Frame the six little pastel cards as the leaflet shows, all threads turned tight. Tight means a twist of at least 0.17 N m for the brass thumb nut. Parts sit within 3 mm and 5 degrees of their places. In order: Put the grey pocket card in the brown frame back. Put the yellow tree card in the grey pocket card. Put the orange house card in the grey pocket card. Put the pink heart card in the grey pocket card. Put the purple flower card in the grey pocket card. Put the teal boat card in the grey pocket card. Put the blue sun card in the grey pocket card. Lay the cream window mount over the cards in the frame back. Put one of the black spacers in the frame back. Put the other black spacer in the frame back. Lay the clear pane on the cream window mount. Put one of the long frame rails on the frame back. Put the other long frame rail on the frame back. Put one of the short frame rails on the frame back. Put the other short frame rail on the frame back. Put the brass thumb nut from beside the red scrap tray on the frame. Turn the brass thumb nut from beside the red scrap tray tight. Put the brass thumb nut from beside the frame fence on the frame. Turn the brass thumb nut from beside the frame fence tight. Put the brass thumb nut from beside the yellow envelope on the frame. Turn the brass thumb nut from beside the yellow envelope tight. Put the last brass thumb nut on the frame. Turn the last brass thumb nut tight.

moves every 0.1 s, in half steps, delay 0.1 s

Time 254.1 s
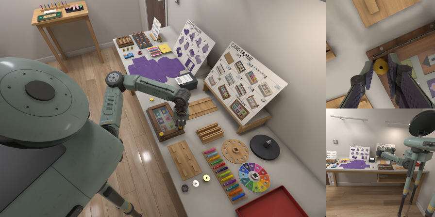C551 R521717392500600500401500517023e436656423

R500500500500620500494e504528506
R500500500500622500500
R500500500500622500500e504530506
R500500500500622500500
R500500500500622500500e503524504
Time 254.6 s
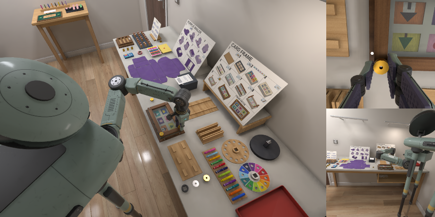C551 R521717392500600500471500596023e437664425

R500500500500618500500
R499500502500622500500e501522503
R499500502500620500500
R500500500500620500500e500500500
R500500500500620500500e496482498
